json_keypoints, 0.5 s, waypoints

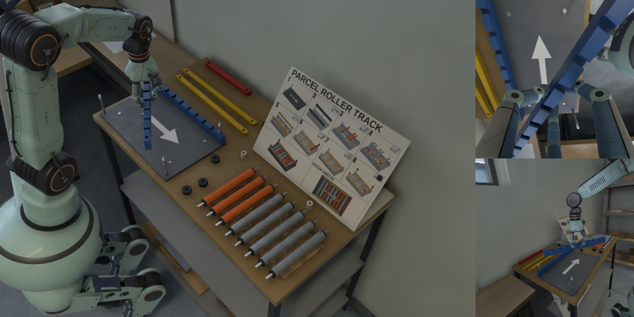R 290 181 162, -3 -1 -100, -96 28 3, 30, tips 0 -17 147, 23 12 147, -23 11 147. Base. Camera 83 -930 1108, 28 60 -75, 90 -43 0
{"arm": {"points": [293.9, 181.1, 282.3, 314.1, 173.5, 161.6, 266.2, 187.5, 163.0], "thumb": [0.0, -17.4, 147.0], "index": [22.9, 11.7, 146.7], "middle": [-23.4, 11.0, 147.1]}, "base": [0.0, 0.0, 0.000]}

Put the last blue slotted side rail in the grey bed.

{"arm": {"points": [230.7, 161.5, 263.4, 240.7, 164.6, 142.6, 206.7, 156.2, 144.6], "thumb": [0.0, -3.5, 140.6], "index": [19.2, 1.3, 143.5], "middle": [-20.4, 1.2, 144.4]}, "base": [0.0, -0.1, 0.000]}
